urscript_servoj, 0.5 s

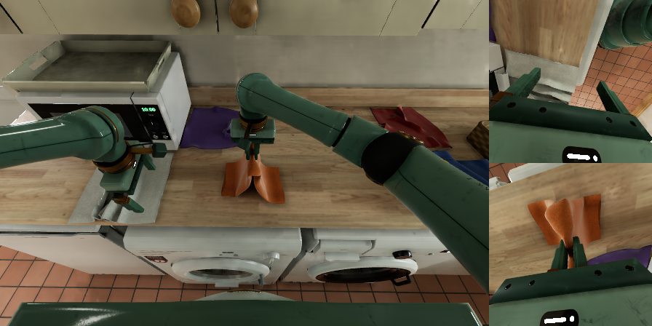R joints 68 7 -71 72 102 -119 -79, 492 -21 1069, 0 -1 -100, 3 100 -1, 12. L joints 79 61 -92 125 100 -95 4, 373 254 1086, 11 -1 -99, -99 1 -11, 108. Torso joints 497. Base. Head 0 52. Camera 100 0 1528, 62 0 -78, 0 -100 0
servoj([1.1802, 0.1238, -1.2366, 1.2497, 1.7853, -2.0798, -1.3808]) # right
rq_move(228) # right
servoj([1.3749, 1.0660, -1.6114, 2.1760, 1.7489, -1.6600, 0.0615]) # left
rq_move(4) # left
set_torso([0.497])
set_base([0.000, 0.000, 0.0000])
set_head([0.0014, 0.9020])

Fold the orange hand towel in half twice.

servoj([1.2817, 0.1800, -1.2424, 1.3384, 1.8892, -2.1291, -1.1328]) # right
rq_move(241) # right
set_base([0.000, 0.000, 0.0001])
